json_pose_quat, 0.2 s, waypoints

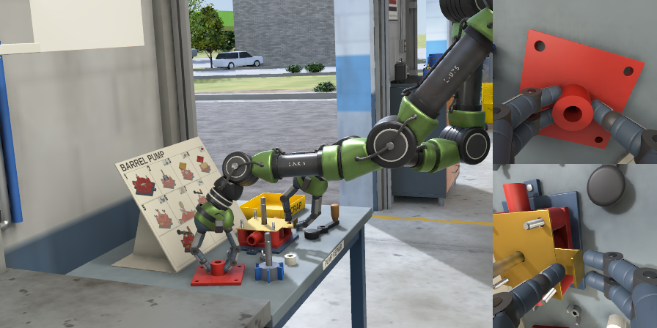R 546 -77 73, 39 -11 -91, -88 25 -41, 18, tips 0 -18 145, 12 17 147, -12 17 147. L 714 145 29, 0 0 -100, 97 25 0, 25, tips 0 21 144, 12 -20 146, -12 -21 146. Camera 406 1560 546, 16 -97 -19, -99 -15 -6
{"right": {"position": [0.546, -0.077, 0.073], "rotation": [0.125, -0.590, 0.780, -0.167], "gripper": 0.018, "thumb": [0.000, -0.018, 0.145], "index": [0.012, 0.017, 0.147], "middle": [-0.012, 0.017, 0.147]}, "left": {"position": [0.714, 0.145, 0.029], "rotation": [0.001, -0.613, -0.790, 0.000], "gripper": 0.025, "thumb": [0.000, 0.021, 0.144], "index": [0.012, -0.020, 0.146], "middle": [-0.012, -0.021, 0.146]}}

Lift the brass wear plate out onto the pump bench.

{"right": {"position": [0.546, -0.078, 0.073], "gripper": 0.011, "thumb": [0.000, -0.015, 0.145], "index": [0.012, 0.012, 0.147], "middle": [-0.012, 0.012, 0.147]}, "left": {"position": [0.713, 0.145, 0.030], "rotation": [0.000, -0.613, -0.790, -0.002], "gripper": 0.010, "thumb": [0.000, 0.006, 0.139], "index": [0.012, -0.008, 0.141], "middle": [-0.012, -0.008, 0.141]}}
